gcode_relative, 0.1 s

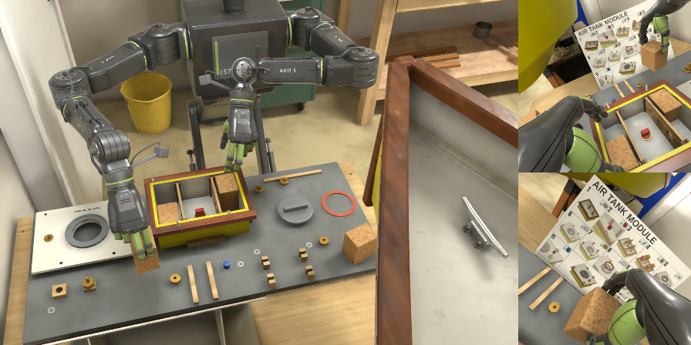R 626 -342 188, 1 0 -100, 99 12 1, 65, tips 15 6 124, 24 86 126, 7 86 125, -10 42 56, -22 42 51. L 408 -105 200, 1 -31 -95, -100 -1 0, 78, tips 15 0 125, 24 -93 126, 7 -93 125, -10 -40 66, -21 -39 60. Base. Camera 1369 -256 1095, -69 17 -70, 23 97 1

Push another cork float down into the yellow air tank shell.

T1 G91 G1 X0.0 Y0.0 Z0.0 A0.0 B0.0 C0.0 S50.0
T2 G91 G1 X0.0 Y0.0 Z0.0 A0.0 B0.0 C0.0 S77.9
